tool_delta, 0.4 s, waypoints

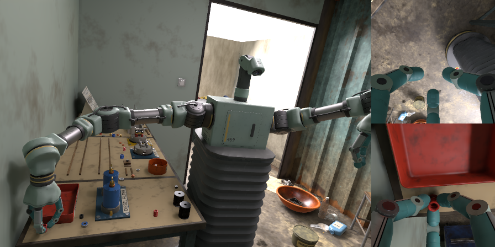R -370 523 594, 0 100 0, 96 0 -26, 11, tips 0 -13 146, 12 7 146, -11 7 146. L 559 206 614, 0 100 0, -99 0 -16, 30, tips 0 23 146, 20 -12 146, -20 -12 146. Base. Camera 550, 3 24 97, 99 -13 0

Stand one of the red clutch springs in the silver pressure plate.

R519514427501501501489t500508496i489494494m511494494 L500500500500500500501t500500500i500500500m500500500 B500500500
